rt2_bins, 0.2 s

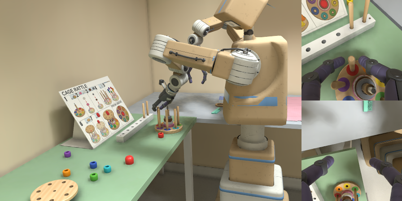R 327 -331 201, 0 0 -100, -97 26 0, 60, tips 0 -38 146, 0 38 146. L 462 -51 112, 61 -35 -71, -50 -87 1, 22, tips 0 19 146, 0 -19 147. Base. Camera -51 1206 495, 39 -89 -24, -92 -39 -7

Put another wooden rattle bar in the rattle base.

0 137 134 126 128 120 148 175 128 138 128 128 118 128 128 129 143 128 128 128 209 128 128 128 128 128 128 128 128 128
